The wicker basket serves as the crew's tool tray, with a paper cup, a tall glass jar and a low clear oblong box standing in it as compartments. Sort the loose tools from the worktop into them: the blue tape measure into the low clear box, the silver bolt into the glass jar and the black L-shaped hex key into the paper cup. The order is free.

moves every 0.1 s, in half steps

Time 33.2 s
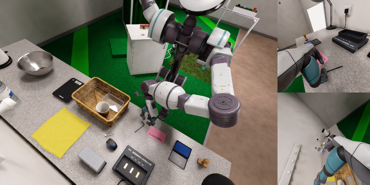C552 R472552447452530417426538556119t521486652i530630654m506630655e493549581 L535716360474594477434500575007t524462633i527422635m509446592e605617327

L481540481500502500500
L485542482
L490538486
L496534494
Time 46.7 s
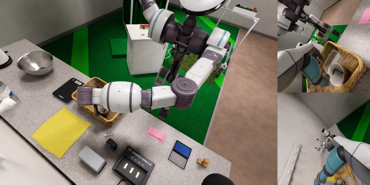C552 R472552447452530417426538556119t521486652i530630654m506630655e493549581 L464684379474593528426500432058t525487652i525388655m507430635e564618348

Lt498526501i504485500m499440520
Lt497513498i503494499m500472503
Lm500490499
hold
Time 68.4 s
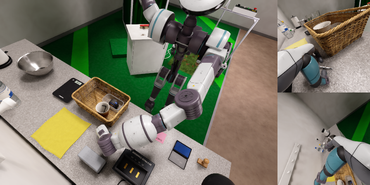C552 R472552447452530417426538556119t521486652i530630654m506630655e493549581 L471729339514598514571500430017t524468633i526416635m508446593e575630342

hold
Lt500496500i500504500
Li501505500
hold
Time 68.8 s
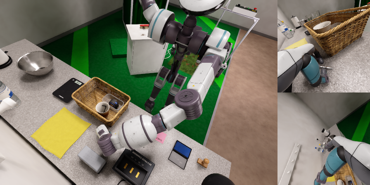C552 R472552447452530417426538556119t521486652i530630654m506630655e493549581 L471729339514598514571500430010t525464633i526421635m508446593e575630342

Lt499498501i500504501
Lt499498501i500504501
Lt499497501i500504501
Lt500497500i501505500
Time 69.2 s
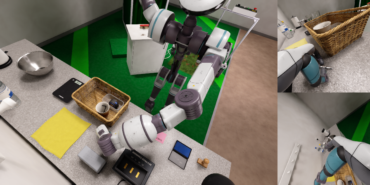C552 R472552447452530417426538556119t521486652i530630654m506630655e493549581 L471729339514598514571500430005t524462633i527426636m508446593e575630342

Lt500496500i501505500
Lt500496500i501505500
Li500505500
Lt500501501i499500500
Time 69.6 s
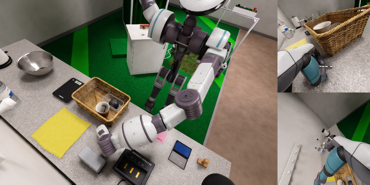C552 R472552447452530417426538556119t521486652i530630654m506630655e493549581 L471729339514598515571500430000t524459633i527431636m508446593e575630342

L502502502t500499500i500501499m500500498
Lt500498499i500502498m500501496
L500502500t501497499i501504498
Lm500500496
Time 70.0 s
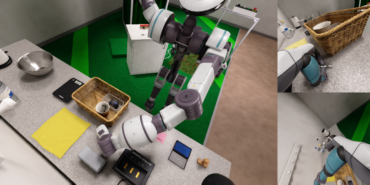C552 R472552447452530417426538556119t521486652i530630654m506630655e493549581 L471729339515598515571500430000t525458632i528432635m508447589e575629341

Li500503499m500500496
Lt500497499m500500496
Lm500500496
Lm500500496
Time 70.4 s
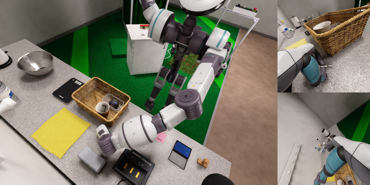C552 R472552447452530417426538556119t521486652i530630654m506630655e493549581 L471729339515598515571500430000t524458632i528432635m509446584e575630341

L500500500
L500498500m500499498
L500492500
L500484500
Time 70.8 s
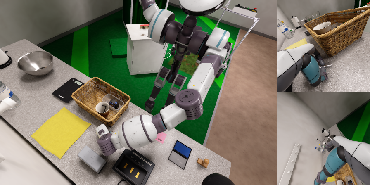C552 R472552447452530417426538556119t521486652i530630654m506630655e493549581 L471728339515598514571500430000t524457632i528433635m509445582e575629341

L500474500t500497500m500499499
L500466500t500498500i500502500m500499500
L500460498t500499500i500501500m500500502
L500460500m500501503
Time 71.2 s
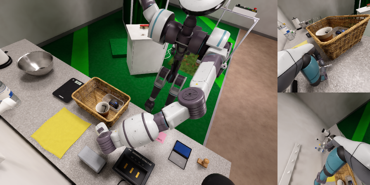C552 R472552447452530417426538556119t521486652i530630654m506630655e493549581 L471720339514598514571500430000t524457633i527433635m509445582e576624340

L502470500t500498499i500503499m500501503
L500480500
L500490500
hold
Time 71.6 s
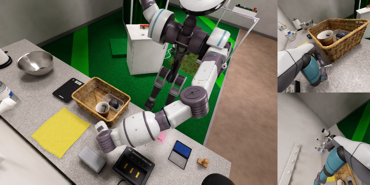C552 R472552447452530417426538556119t521486652i530630654m506630655e493549581 L471716339515598514571500430000t524457633i527433636m509446584e578621339

hold
hold
L498490500
L496476498
L490454496
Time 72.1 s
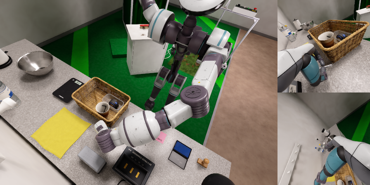C552 R472552447452530417426538556119t521486652i530630654m506630655e493549581 L471713338515598515571500430000t524457633i527433636m509446584e578619339

L484436498
L476420503498500502500
L472416511498502506500
L470420517494506510500e500446504
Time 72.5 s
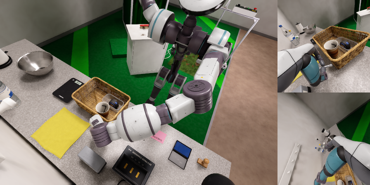C552 R472552447452530417426538556119t521486652i530630654m506630655e493549581 L466696340512598513570501429000t524457633i527433636m509446584e577611340

L473430523490508516500e508446500
L473438529489510522500e518452495
L473444531487512524500
L471450535487512526500
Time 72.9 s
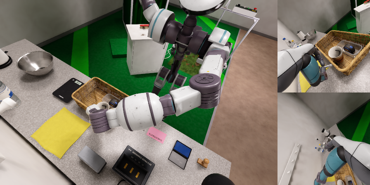C552 R472552447452530417426538556119t521486652i530630654m506630655e493549581 L459684345497600503564504423000t524457633i527433636m509446584e579600339

L469454537487512526500
L469458539487512526500
L467462545487512528500
L467466547485512528500
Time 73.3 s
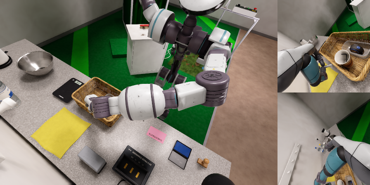C552 R472552447453530417426538556119t521486652i530630654m506630655e493549581 L451675354477597494556508417000t524457633i527433636m509446584e583595338

L467468549485512526500
L467470551487512526500
L467478551487514526500
L466480553485514528500
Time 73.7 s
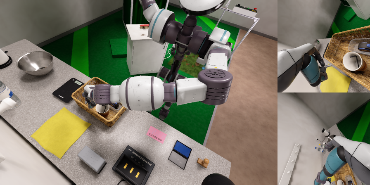C552 R472552447452530417426538556119t521486652i530630654m506630655e493549581 L445670363461591488547509412000t524457633i527433636m509446584e584592338

L466484557485512528500t500498500
L468488561485512528500
L468490561485514528500
L470494561485514528500i501503498
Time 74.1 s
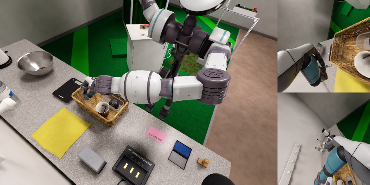C552 R472552447452530417426538556119t521486652i530630654m506630655e493549581 L436666377439577482536507407000t524457633i527433636m509446584e582593339

L470500559487512528500
L472508559487512526500m500500499
L476514561487512526500
L482520559487512524500i500502499
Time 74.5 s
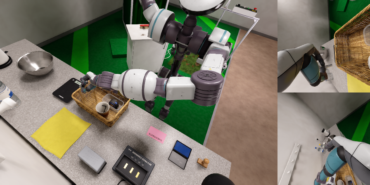C552 R472552447452530417426538556119t521486652i530630654m506630655e494548581 L429667389424562481527503404000t524457633i528433636m509446584e579597340

L488528556489510522500m500500501
L491534548490508516500
L497542538494506510500
L501544522
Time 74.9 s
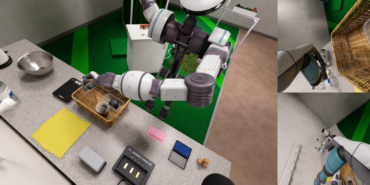C552 R472552447452530417426538556119t521486652i530630654m506630655e494548581 L428675399417553482522500402000t524457633i528433636m509446585e575602342

L502542510500500502500
L502532504
L500524502
L500514500
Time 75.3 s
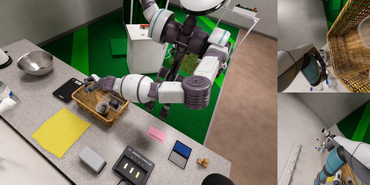C552 R472552447452530417426538556119t521486652i530630654m506630655e494549581 L428681400417553482522500402000t524457633i528433636m509446585e574607342

L500508500
L500504500
L500502500
hold
hold
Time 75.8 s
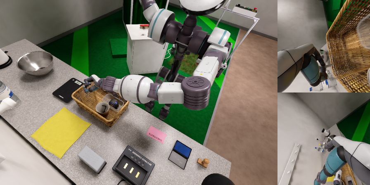C552 R472552447452530417426538556119t521486652i530630654m506630655e493549581 L428682400417553482522500402000t524457633i528433636m509446585e573608342

Lt500499499i500501499
Lt500499500i500501500
Lt500501500i500499500
hold
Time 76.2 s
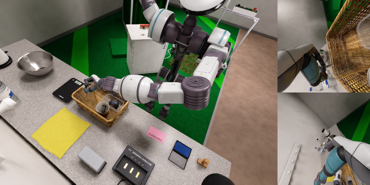C552 R472552447452530417426538556119t521486652i530630654m506630655e493549581 L428682400417553482522500402000t524457633i527432636m509446585e573608342

Lt500502500i500498500
Lt500502500
Lt500505500i499492500m500500503
Lt500508500i499490499m500500506
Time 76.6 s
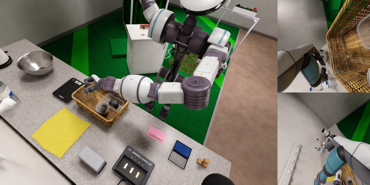C552 R472552447452530417426538556119t521486652i530630654m506630655e493549581 L428682400417553482522500402004t524461633i527427636m509446587e573608342

Lt500510501i498488499m500500506
Lt500510501i498489500m500500504
Lt500507501i499492500m500500502
Lt500503499m500500502
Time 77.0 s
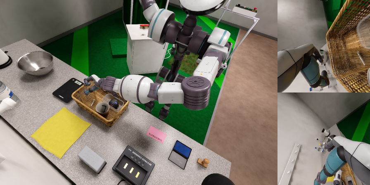C552 R472552447452530417426538556119t521486652i530630654m506630655e493549581 L428682400417553482522500402021t524472634i525414635m509446592e573608342

Lt500499499
hold
L500500500500500498500
L500496500500500494500
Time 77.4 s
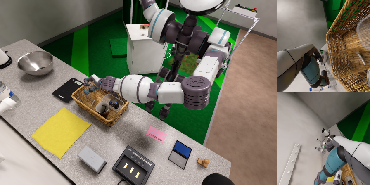C552 R472552447452530417426538556119t521486652i530630654m506630655e493549581 L428682400418554482522500402020t524470633i525413635m509446593e573608342

L500492500502500488500
L498486500505500480500
L498484498507500474500
L496482498507500468500
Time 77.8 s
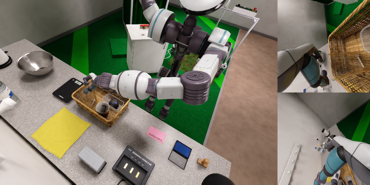C552 R472552447452530417426538556119t521486652i530630654m506630655e494548581 L428680399425564483522500402020t524470633i525413635m509446593e571602344

L496480498507500466500
L496476500509500464500e471478525
L498474500509500464500e471494523
L498470500509500464500e469500525
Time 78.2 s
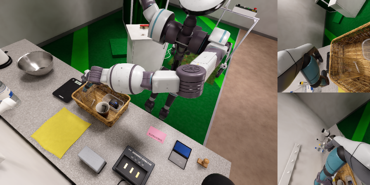C552 R472552447452530417426538556119t521486652i530630654m506630655e493549581 L428676400444582488521500402020t524470633i525413635m509446593e565598349

L506466500507500468500e477500519
L522466501505498472500e492498506
L544462503503498480500e518496487
L564454502502500490500e543476473
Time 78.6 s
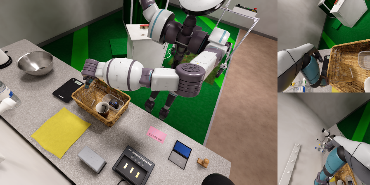C552 R471552447453530417426538556119t521486652i530630654m506630655e493549581 L435668400462592491522500402020t524470633i525413635m509446593e564598350

L582452504502500494500e563458462
L594450505e575448460
L594452507
L584454506
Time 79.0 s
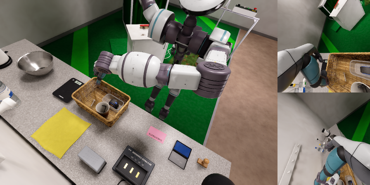C552 R472552447453530417426538556119t521486652i530630654m506630655e493549582 L454657401463593491522500402020t524470633i525413635m509446593e579587343

L566470506
L542480503
L522490501
hold
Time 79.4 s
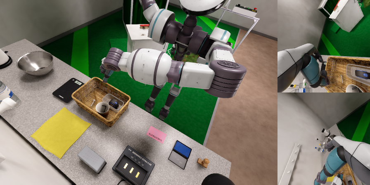C552 R472552447453530417426538556119t521486652i530630654m506630655e493549581 L463653402463593492522500402020t524470633i525413635m509446593e587582339

L500500498500500500500
hold
hold
hold
